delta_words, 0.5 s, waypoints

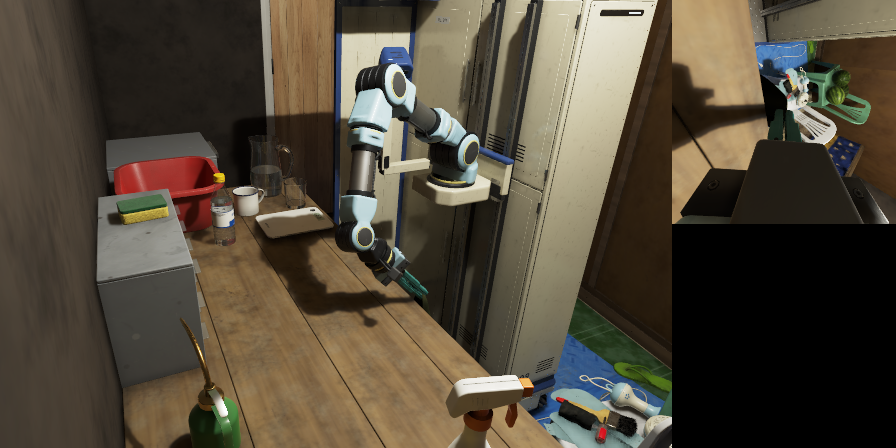R 215 654 989, 69 70 16, 69 -71 15, 3. Camera 676, 0 43 90, 100 -1 0

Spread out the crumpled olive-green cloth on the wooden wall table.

R left 36 down 1 near 21 tipaway 0 open 2
